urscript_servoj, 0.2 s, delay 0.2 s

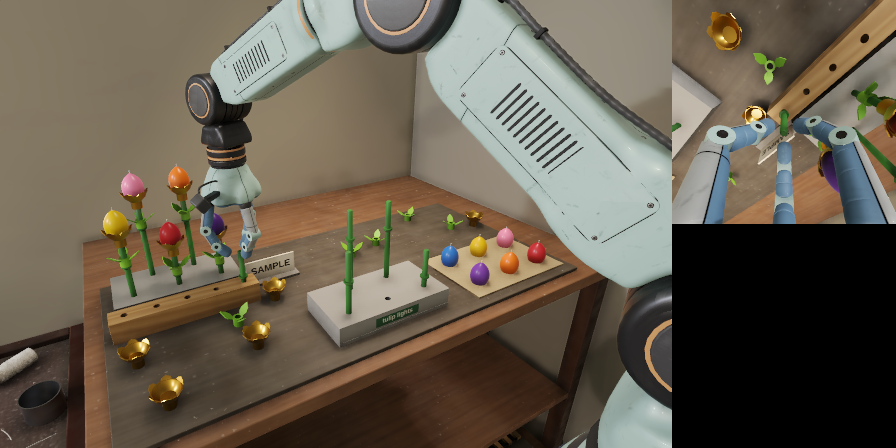R joints 0 33 74 0 64 8, 572 2 117, 0 0 -100, 99 -13 0, 25, tips 0 -21 146, 18 10 147, -17 10 146. Torso joints 239. Base. Camera 31 407 452, 57 -71 -41, -79 -62 -2
servoj([-0.0041, 0.5694, 1.2860, -0.0023, 1.1252, 0.1398])
rq_move(210)
set_thumb([0.000, -0.021, 0.146])
set_index([0.018, 0.010, 0.147])
set_middle([-0.017, 0.010, 0.146])
set_torso([0.239])
set_base([0.000, 0.000, 0.0000])

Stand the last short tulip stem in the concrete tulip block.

servoj([-0.0039, 0.5870, 1.3084, -0.0023, 1.0840, 0.1399])
rq_move(231)
set_thumb([0.000, -0.014, 0.147])
set_index([0.011, 0.006, 0.147])
set_middle([-0.012, 0.007, 0.147])
